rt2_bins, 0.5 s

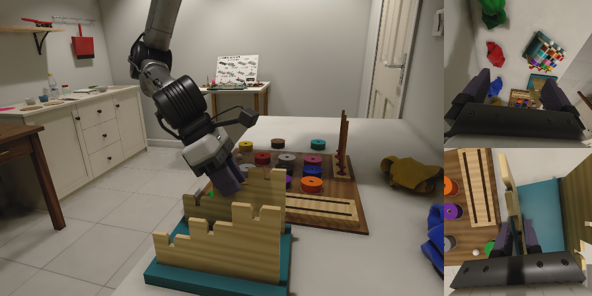R 227 -131 119, -3 50 -87, 100 4 -1, 24. L 606 136 402, 0 0 -100, 0 -100 0, 94. Base. Camera 654 6 356, -88 -31 -35, -32 95 -6

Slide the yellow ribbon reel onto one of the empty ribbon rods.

0 66 116 158 134 127 161 82 128 128 128 128 128 128 0 128 128 128
